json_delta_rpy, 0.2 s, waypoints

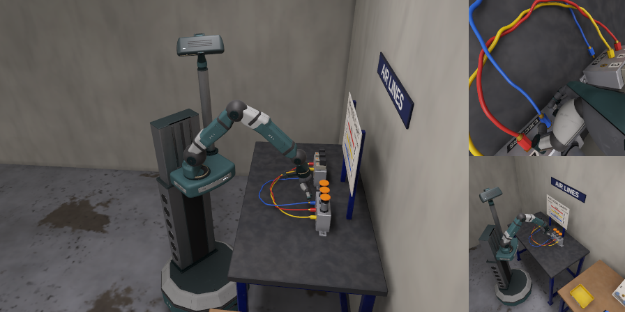R 544 319 59, 67 -23 -71, -45 64 -63, 22, tips 17 21 107, 17 73 108, 6 44 74. Base. Camera 1401 -788 1190, -67 52 -53, 63 77 -5

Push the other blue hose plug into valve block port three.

{"arm": {"position": {"x": -55.0, "y": -7.3, "z": 36.6}, "rotation": {"roll": 7.8, "pitch": 0.6, "yaw": -13.2}, "grip": 0.24, "thumb": {"thumb_x": -0.1, "thumb_y": -0.3, "thumb_z": 0.0}, "index": {"index_x": 0.0, "index_y": 0.1, "index_z": -0.1}, "middle": {"middle_x": 0.0, "middle_y": -0.3, "middle_z": -1.3}}}
